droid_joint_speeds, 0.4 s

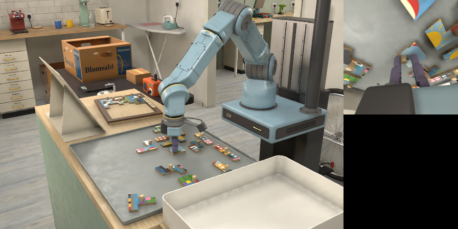R joints -31 50 -19 90 7 52 24, 602 189 890, 0 -1 -100, -56 -83 1, 21. Torso joints 542. Base. Camera 1134 1109 1417, -46 -81 -36, -86 50 -2

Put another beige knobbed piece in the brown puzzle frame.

[0.00, 0.01, 0.00, 0.00, 0.00, -0.01, 0.00, 1.00, 0.000, 0.000, 0.000, 0.000]
